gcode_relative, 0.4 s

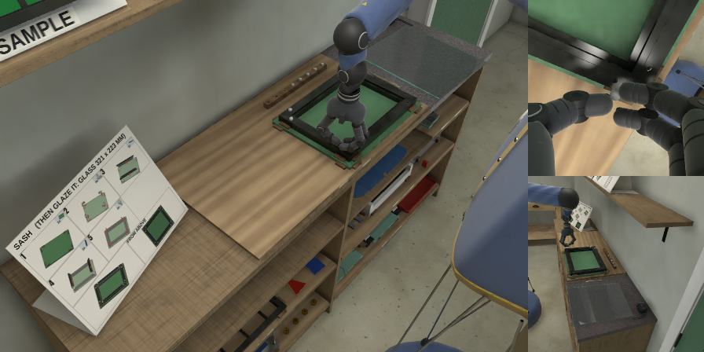R 577 -241 76, 0 0 -100, -98 -18 0, 3, tips 0 -15 158, 15 12 160, -15 8 159. Base. Camera 162 823 1124, 37 -58 -73, -84 -54 0

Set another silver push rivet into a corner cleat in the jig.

G91 G1 X2.8 Y-7.2 Z-3.6 A0.0 B0.0 C0.0 S1.7
